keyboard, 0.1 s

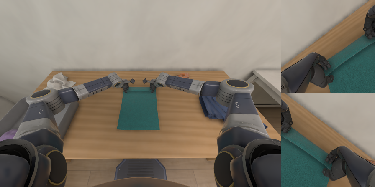R 92 592 500, -9 99 -6, -5 6 100, 24, tips 15 27 125, 21 66 126, 4 67 126, -13 67 122, -27 69 109. L -115 592 499, 9 99 -6, -5 -6 -100, 24, tips 15 -27 124, 21 -66 125, 4 -67 125, -13 -66 121, -27 -69 110. Base. Head 0 52. Camera 1426, 0 79 62, 100 0 0

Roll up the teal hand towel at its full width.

R> r2 L> r2 w1
